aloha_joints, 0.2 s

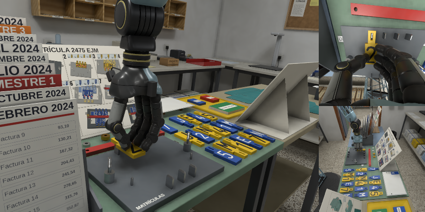R joints -44 44 -22 112 30 30 78, 600 275 80, 0 -1 -100, 24 -97 0, 12, tips 0 -18 177, 30 17 179, 0 17 179, -30 17 179. Torso joints 624. Base. Camera 97 511 335, 82 -49 -29, -49 -87 9
[-0.769, 0.761, -0.375, 1.954, 0.519, 0.529, 1.363, 0.08, 0.000, -0.018, 0.177, 0.030, 0.017, 0.179, 0.000, 0.017, 0.179, -0.030, 0.017, 0.179, 0.624, 0.000, 0.000, 0.000]

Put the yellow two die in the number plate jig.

[-0.765, 0.767, -0.370, 1.954, 0.522, 0.522, 1.360, 0.00, 0.000, 0.014, 0.159, 0.030, -0.003, 0.171, 0.000, -0.003, 0.171, -0.030, -0.003, 0.171, 0.624, 0.000, 0.000, 0.000]
